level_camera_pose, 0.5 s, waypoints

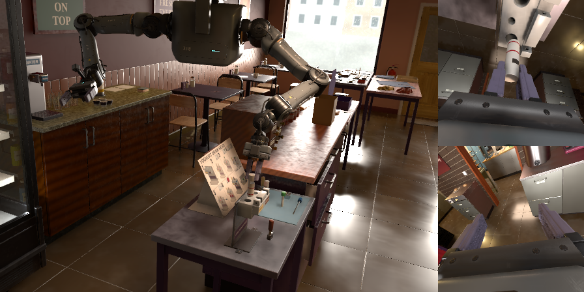R -541 357 1528, -6 24 -97, -97 22 12, 94. L 159 572 1369, -15 91 -38, 93 0 -37, 23. Base. Camera 860, 2 32 95, 100 -6 0
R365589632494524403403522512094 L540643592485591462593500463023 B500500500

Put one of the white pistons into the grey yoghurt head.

L538646592485591461593500463000
